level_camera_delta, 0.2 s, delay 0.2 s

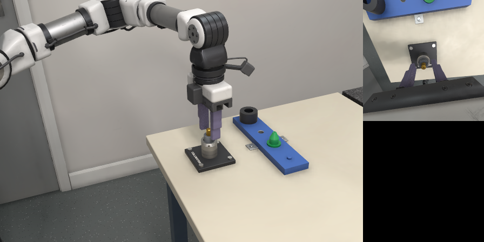R 39 463 783, 0 100 1, 44 1 -90, 40. Base. Camera 541, -3 49 87, 100 5 0

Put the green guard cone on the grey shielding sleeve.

R570476510 B500500500
